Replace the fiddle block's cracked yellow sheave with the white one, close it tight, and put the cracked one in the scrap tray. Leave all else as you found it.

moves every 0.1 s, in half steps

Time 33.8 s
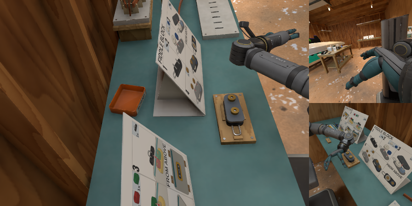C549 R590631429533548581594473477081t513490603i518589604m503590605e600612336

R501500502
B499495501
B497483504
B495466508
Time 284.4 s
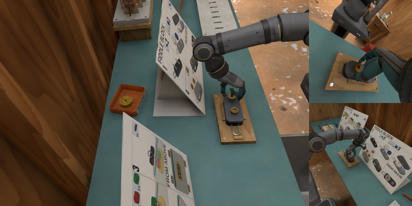C549 R548663392500600500590500457024t512514604i513564605m505537562e600605398

R498498500500482500500t501505500i500495500
R500500500500488500500t501505500
Rt500505500i500495500
Rt500504500i500495500
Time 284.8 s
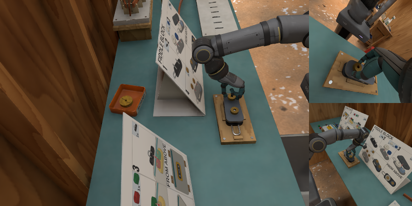C549 R548663392500600500593500463017t513518605i513559605m505537562e600606398

R500500502t500504500i500495500
Rt500504500i500499500
Rt500505500i500501500
Rt500504499i501495499
Rt501507498i502489497m500500498
R500500502500508500500t501511497i502485496m500500497
R500500502500550500500
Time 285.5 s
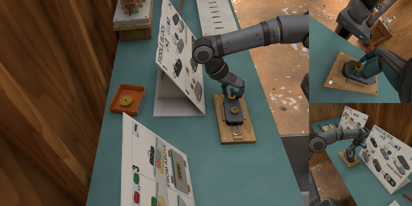C549 R548663392500600500593500463012t513522604i513556605m506537561e600606398

R499498502500598500500m500500497
R498498500498638500500m500500497
R498498500498656500500t502511497i501488497
R498498500498664500500m500500497e585408509
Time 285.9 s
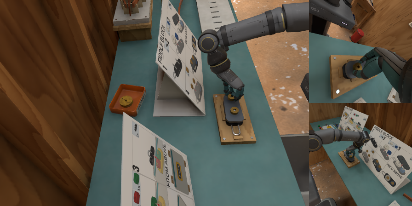C549 R548663392500600500565501424012t512522604i513556605m506537558e605597402

R499498502498666500500
R499498502498666500500
R499498502498666500500m500500498
R499498504500664500500
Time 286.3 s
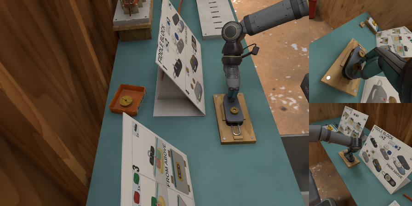C549 R547663392500600500471500404012t513522604i513555605m506537555e621584401

R499498504500660500500
R501498504500642500500m500501499
R501500506500620502500
R500500506500602502500e548484477
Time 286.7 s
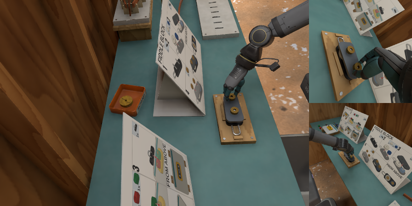C549 R548663392501600500411501454012t513522604i512556605m506538553e636576399

R499500504500592502500
R499500502500588502500
R499500502500584502500
R497500503500584502500e511518398
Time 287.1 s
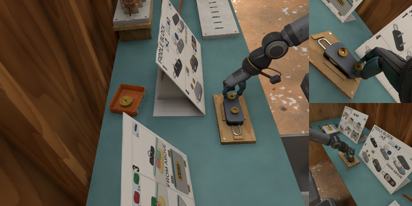C549 R548664392501600499400501501012t514523604i512556605m506538553e640575393

R497500505502594500500
R497496505504618499500
R497494505504640501500e489606311
R499494502506656500500
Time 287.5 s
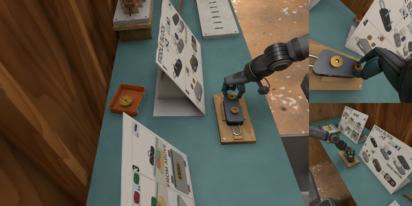C549 R548664392502600498412503547012t514522604i513556605m506538553e641583370

R499496502506662500500
R500498502504664501500
R500500502504666499500
R500500500501666498500
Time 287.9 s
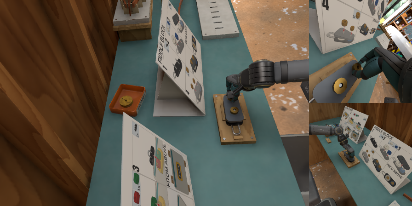C549 R547663392499600499490501599013t513521604i513555605m506538553e630603354

R500500502501666498500
R502500501501664496500
R502500501501642496500
R502500501500596494500
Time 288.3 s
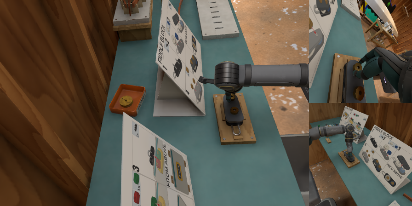C549 R547663392498600500570501572013t511521604i513555605m506538553e610615363

R502498501
hold
hold
hold
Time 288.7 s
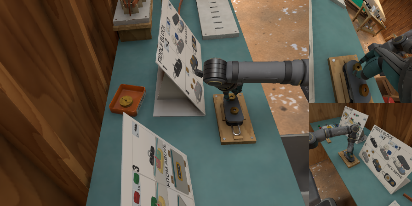C549 R548663392500600500583500555013t512521604i513555605m506538553e605617368

Rt502510498i501491498
Rt501504499i501497499
Rt500499500i500501500
Ri500501500
Rt500498500i500502500
Rt500498500i500502500
Rt500495500i500506500m500500501
Rt501494500i500507500m500499504
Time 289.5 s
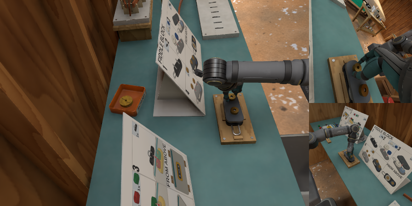C549 R548663392501600500583499555017t511518604i513558605m506538553e605617368

Rt501496500m500499506
Rm500499506
Rm500500505
hold
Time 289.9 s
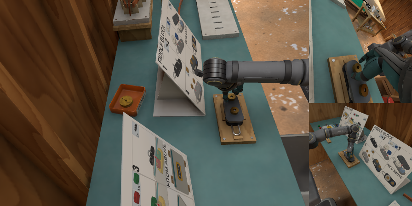C549 R548663392501600500583499555024t512514604i513564605m506536560e605617368

R500500502500494502500
R499500502499456502500m500500501
R499500502499410502500e566474436
R499498504500368500500
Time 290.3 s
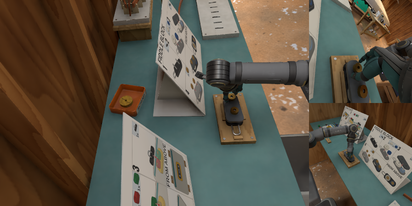C549 R548663392500600500578501563024t512514604i513565605m506537562e608615364

R501496504502348500500
R501496504502340500500
R501498504502338500500
R501500504502336501500
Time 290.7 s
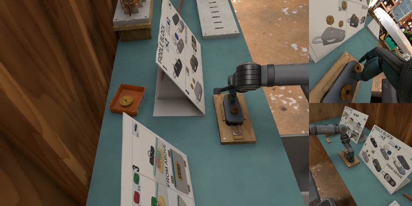C549 R547663393500600498499502600024t512514604i513565605m506537562e627605355

R501500504502336501500
R500500502502336501500
R500504502502340501500
R500504500500358502500
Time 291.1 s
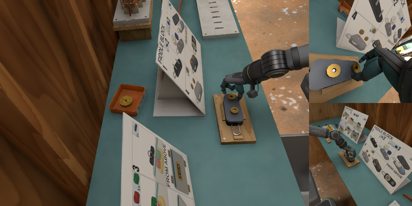C549 R547663393501600499430501572024t512514604i513565605m506537562e640586367

R500502498499382502500
R498498499499402502500
R498494499499414502500
R496490501499416504500
